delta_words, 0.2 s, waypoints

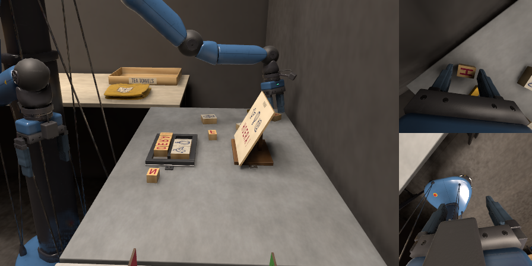R -382 376 771, 0 100 0, -52 0 -85, 94. L 313 402 1318, 17 97 -19, -75 0 -66, 58. Base. Camera 439, 0 35 94, 100 -1 0

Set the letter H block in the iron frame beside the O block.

R right 0 L down 7 B500500500
